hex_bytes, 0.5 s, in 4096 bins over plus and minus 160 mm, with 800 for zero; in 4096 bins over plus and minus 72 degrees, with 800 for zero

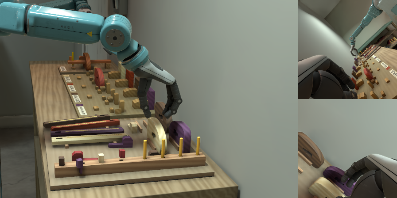R 35 324 988, 2 100 1, 96 -2 26, 30, tips 15 24 124, 24 69 125, 7 69 125. L -249 260 1824, 19 85 -49, -31 53 79, 5, tips 15 -37 124, 21 -56 125, 4 -57 125. Base. Camera 424, 1 28 96, 100 -4 0

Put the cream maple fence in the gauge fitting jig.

8007F398C7FF8017F3AFF800800800800800800800800800800800800800800800F22800800800800800800800800800800800800
